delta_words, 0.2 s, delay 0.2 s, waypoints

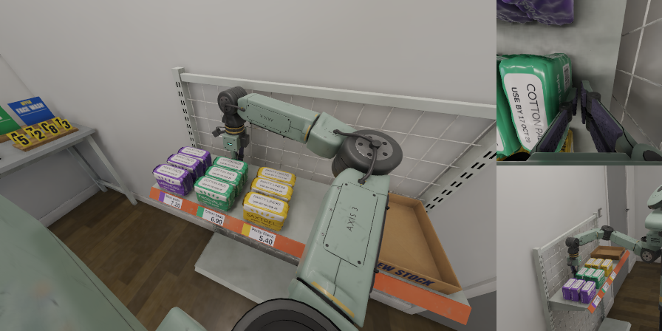R -45 415 494, 0 100 0, 37 0 93, 5. Base. Camera 457, 0 65 76, 100 0 0

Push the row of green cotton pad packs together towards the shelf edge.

R right 5 up 10 away 10 tipaway 0 open 3 B500500500
